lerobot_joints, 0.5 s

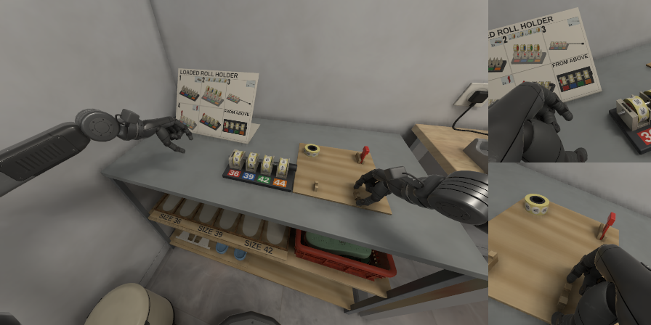R joints 81 67 -74 116 -123 54 -113, 541 -234 847, 9 34 -94, 99 -9 7, 28, tips 15 17 125, 15 76 126, 6 43 74, -10 40 66, -21 39 59. L joints 105 81 -89 104 101 -39 22, 550 329 958, 20 -47 -86, -96 7 -26, 26, tips 15 -18 124, 15 -75 125, 7 -43 74, -10 -41 66, -21 -39 60. Torso joints 180. Base. Camera 164 22 1268, 71 20 -67, 23 -97 -4
{"right_j1.pos": 81.0, "right_j2.pos": 66.6, "right_j3.pos": -73.8, "right_j4.pos": 115.9, "right_j5.pos": -123.0, "right_j6.pos": 54.4, "right_j7.pos": -112.6, "right_grip.pos": 29, "right_thumb_x.pos": 14.9, "right_thumb_y.pos": 16.8, "right_thumb_z.pos": 124.6, "right_index_x.pos": 15.1, "right_index_y.pos": 76.1, "right_index_z.pos": 125.8, "right_middle_x.pos": 6.2, "right_middle_y.pos": 43.1, "right_middle_z.pos": 73.9, "right_ring_x.pos": -9.6, "right_ring_y.pos": 40.1, "right_ring_z.pos": 65.7, "right_little_x.pos": -21.2, "right_little_y.pos": 38.7, "right_little_z.pos": 59.5, "left_j1.pos": 105.2, "left_j2.pos": 80.9, "left_j3.pos": -88.7, "left_j4.pos": 104.4, "left_j5.pos": 100.5, "left_j6.pos": -38.7, "left_j7.pos": 21.7, "left_grip.pos": 27, "left_thumb_x.pos": 15.1, "left_thumb_y.pos": -18.5, "left_thumb_z.pos": 124.2, "left_index_x.pos": 15.4, "left_index_y.pos": -74.9, "left_index_z.pos": 125.4, "left_middle_x.pos": 6.6, "left_middle_y.pos": -43.2, "left_middle_z.pos": 74.1, "left_ring_x.pos": -9.8, "left_ring_y.pos": -40.5, "left_ring_z.pos": 66.1, "left_little_x.pos": -21.5, "left_little_y.pos": -38.7, "left_little_z.pos": 59.7, "t1.pos": 179.8, "forward.pos": 0.0, "left.pos": 0.0, "turn_left.pos": 0.0}

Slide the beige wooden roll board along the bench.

{"right_j1.pos": 81.0, "right_j2.pos": 66.6, "right_j3.pos": -73.8, "right_j4.pos": 115.9, "right_j5.pos": -123.0, "right_j6.pos": 54.4, "right_j7.pos": -112.6, "right_grip.pos": 0, "right_thumb_x.pos": 15.5, "right_thumb_y.pos": 36.0, "right_thumb_z.pos": 121.9, "right_index_x.pos": 16.4, "right_index_y.pos": 54.3, "right_index_z.pos": 122.3, "right_middle_x.pos": 6.2, "right_middle_y.pos": 43.1, "right_middle_z.pos": 71.9, "right_ring_x.pos": -9.6, "right_ring_y.pos": 40.1, "right_ring_z.pos": 63.7, "right_little_x.pos": -20.7, "right_little_y.pos": 39.2, "right_little_z.pos": 57.5, "left_j1.pos": 105.2, "left_j2.pos": 80.9, "left_j3.pos": -88.7, "left_j4.pos": 104.4, "left_j5.pos": 100.5, "left_j6.pos": -38.7, "left_j7.pos": 21.7, "left_grip.pos": 26, "left_thumb_x.pos": 15.2, "left_thumb_y.pos": -18.6, "left_thumb_z.pos": 124.2, "left_index_x.pos": 15.4, "left_index_y.pos": -74.9, "left_index_z.pos": 125.4, "left_middle_x.pos": 6.6, "left_middle_y.pos": -43.2, "left_middle_z.pos": 74.2, "left_ring_x.pos": -9.9, "left_ring_y.pos": -40.6, "left_ring_z.pos": 65.4, "left_little_x.pos": -21.3, "left_little_y.pos": -38.7, "left_little_z.pos": 59.7, "t1.pos": 179.8, "forward.pos": 0.0, "left.pos": 0.0, "turn_left.pos": 0.0}
